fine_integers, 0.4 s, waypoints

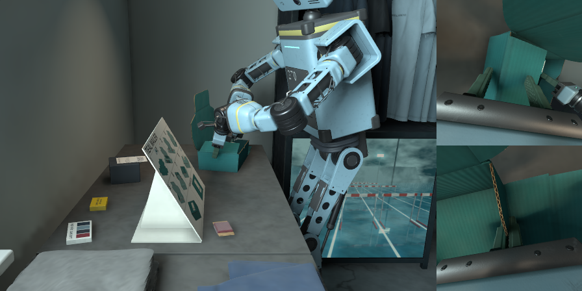R 335 -215 24, 26 -10 -96, -38 -92 -1, 3. L 429 6 92, 7 -58 -81, -33 -78 53, 62. Base. Camera 703 1601 540, -17 -95 -26, -99 17 1
33515,-21476,2417,30037,-5963,4283,258,42888,567,9223,24959,-3928,2267,6180,0,0,0

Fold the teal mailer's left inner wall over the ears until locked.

33484,-21477,1355,30114,-5888,4545,332,43084,-401,7168,28134,-5323,5253,4979,3,-4,-2
